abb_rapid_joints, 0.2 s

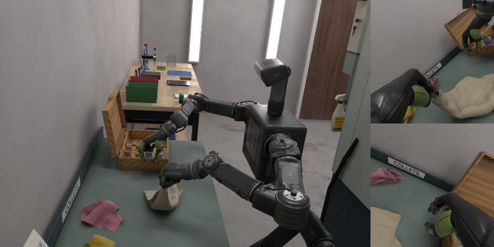R joints 89 36 -89 110 -131 73 -90, 531 -63 112, 9 23 -97, 99 -10 7, 26, tips 15 27 125, 23 67 125, 6 67 125, -10 41 66, -22 39 59. L joints 74 79 -77 135 -137 42 -123, 458 209 146, 36 -22 -91, -86 30 -41, 0, tips 15 -43 124, 23 -46 124, 7 -49 126, -10 -43 56, -22 -42 51. Torso joints 396. Base. Camera 484 1286 792, -7 -93 -35, -100 5 7
T_ROB_R: MoveAbsJ [88.5,35.8,-88.8,110.3,-131.0,73.4,-89.6], vmax, fine, tool0;
T_ROB_R: g_MoveTo 25.6;
T_ROB_R: Set_thumb [14.7,26.5,124.5];
T_ROB_R: Set_index [23.5,66.9,125.2];
T_ROB_R: Set_middle [6.2,67.3,125.0];
T_ROB_R: Set_ring [-9.9,40.5,66.3];
T_ROB_R: Set_little [-21.5,39.2,59.4];
T_ROB_L: MoveAbsJ [74.4,78.7,-76.8,134.7,-137.5,42.0,-122.9], vmax, fine, tool0;
T_ROB_L: g_MoveTo 0.0;
T_ROB_L: Set_thumb [14.6,-43.5,123.8];
T_ROB_L: Set_index [23.1,-45.5,124.1];
T_ROB_L: Set_middle [6.6,-48.7,125.9];
T_ROB_L: Set_ring [-10.0,-43.1,55.7];
T_ROB_L: Set_little [-22.0,-42.2,50.7];
Set_torso [396.1];
Set_base [0.0,0.0,0.0];

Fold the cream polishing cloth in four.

T_ROB_R: MoveAbsJ [88.4,33.2,-89.5,108.9,-131.3,74.4,-89.6], vmax, fine, tool0;
T_ROB_R: g_MoveTo 33.4;
T_ROB_R: Set_thumb [14.7,22.5,124.5];
T_ROB_R: Set_index [23.5,70.9,125.2];
T_ROB_R: Set_middle [6.2,71.3,125.0];
T_ROB_R: Set_ring [-9.9,40.6,66.6];
T_ROB_R: Set_little [-21.1,39.3,59.0];
T_ROB_L: Set_thumb [19.5,-74.1,107.9];
T_ROB_L: Set_index [18.3,-32.3,117.6];
T_ROB_L: Set_middle [4.3,-31.6,115.1];
T_ROB_L: Set_ring [-10.2,-43.4,55.6];
T_ROB_L: Set_little [-21.7,-42.1,50.6];
